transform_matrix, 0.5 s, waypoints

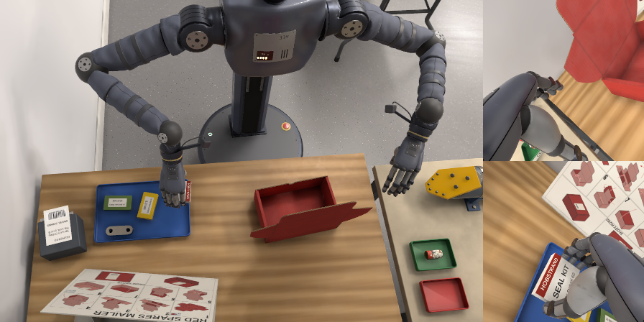R 443 -323 104, 2 2 -100, 99 -11 2, 65, tips 15 3 125, 21 84 126, 4 83 126, -13 83 122, -27 90 109. L 503 313 203, 22 -14 -97, -83 49 -26, 96, tips 15 12 123, 21 -106 124, 4 -106 125, -13 -106 122, -28 -104 102. Base. Camera 923 -246 1383, -40 9 -91, 14 99 4
right matrix: 0.106 0.994 0.021 0.443 0.994 -0.107 0.023 -0.323 0.025 0.018 -1.000 0.104; gripper: 0.065; thumb: 0.015 0.003 0.125; index: 0.021 0.084 0.126; middle: 0.004 0.083 0.126; ring: -0.013 0.083 0.122; little: -0.027 0.090 0.109
left matrix: -0.514 -0.829 0.221 0.503 -0.858 0.494 -0.141 0.313 0.007 -0.262 -0.965 0.203; gripper: 0.096; thumb: 0.015 0.012 0.123; index: 0.021 -0.106 0.124; middle: 0.004 -0.106 0.125; ring: -0.013 -0.106 0.122; little: -0.028 -0.104 0.102
base: 0.000 0.000 0.000

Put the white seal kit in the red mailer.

right matrix: 0.040 0.985 0.166 0.520 0.998 -0.047 0.038 -0.181 0.045 0.164 -0.985 0.131; gripper: 0.051; thumb: 0.015 0.013 0.125; index: 0.021 0.080 0.125; middle: 0.004 0.078 0.125; little: -0.027 0.091 0.109
left matrix: -0.514 -0.829 0.220 0.504 -0.858 0.494 -0.140 0.313 0.008 -0.261 -0.965 0.203; little: -0.028 -0.104 0.103
